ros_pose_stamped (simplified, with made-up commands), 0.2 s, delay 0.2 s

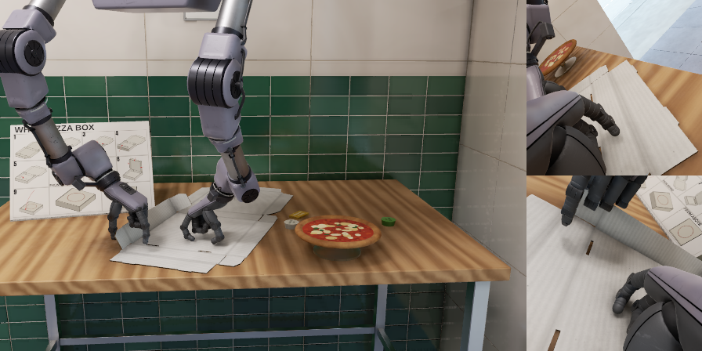R 70 -60 4, -3 -8 -100, 21 97 -9, 33, tips 15 13 111, 24 79 110, 5 44 74, -11 40 66, -27 37 59. L -35 92 38, 0 0 -100, -14 99 0, 50, tips 15 -2 124, 24 -90 125, 5 -44 74, -11 -40 66, -27 -38 60. Base. Camera -1080 -637 506, 91 33 -24, 34 -94 0
right_pose: {position: {x: 0.0701, y: -0.0603, z: 0.0040}, orientation: {x: -0.107, y: -0.993, z: 0.042, w: 0.013}}
right_gripper: {position: 0.0332}
right_thumb: {thumb_x: 0.0153, thumb_y: 0.0129, thumb_z: 0.1109}
right_index: {index_x: 0.0238, index_y: 0.0785, index_z: 0.1105}
right_middle: {middle_x: 0.0050, middle_y: 0.0438, middle_z: 0.0745}
right_ring: {ring_x: -0.0113, ring_y: 0.0403, ring_z: 0.0659}
right_little: {little_x: -0.0270, little_y: 0.0375, little_z: 0.0595}
left_pose: {position: {x: -0.0348, y: 0.0920, z: 0.0378}, orientation: {x: 0.070, y: -0.998, z: -0.002, w: 0.001}}
left_gripper: {position: 0.0495}
left_thumb: {thumb_x: 0.0152, thumb_y: -0.0021, thumb_z: 0.1245}
left_index: {index_x: 0.0244, index_y: -0.0896, index_z: 0.1253}
left_middle: {middle_x: 0.0050, middle_y: -0.0437, middle_z: 0.0739}
left_ring: {ring_x: -0.0113, ring_y: -0.0402, ring_z: 0.0661}
left_little: {little_x: -0.0270, little_y: -0.0375, little_z: 0.0597}
base: {forward: 0.0000, left: 0.0000, turn_left: 0.000}

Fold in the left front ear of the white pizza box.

right_pose: {position: {x: 0.0647, y: -0.0725, z: -0.0118}, orientation: {x: -0.102, y: -0.992, z: 0.069, w: 0.010}}
right_gripper: {position: 0.0333}
right_thumb: {thumb_x: 0.0147, thumb_y: 0.0131, thumb_z: 0.1109}
right_index: {index_x: 0.0239, index_y: 0.0778, index_z: 0.1177}
right_middle: {middle_x: 0.0050, middle_y: 0.0440, middle_z: 0.0746}
right_ring: {ring_x: -0.0113, ring_y: 0.0402, ring_z: 0.0656}
left_pose: {position: {x: 0.0007, y: 0.0507, z: 0.0553}, orientation: {x: 0.070, y: -0.998, z: -0.001, w: 0.002}}
left_gripper: {position: 0.0480}
left_thumb: {thumb_x: 0.0149, thumb_y: -0.0032, thumb_z: 0.1245}
left_index: {index_x: 0.0239, index_y: -0.0894, index_z: 0.1249}
left_middle: {middle_x: 0.0050, middle_y: -0.0437, middle_z: 0.0740}
left_ring: {ring_x: -0.0114, ring_y: -0.0401, ring_z: 0.0662}
left_little: {little_x: -0.0271, little_y: -0.0376, little_z: 0.0600}
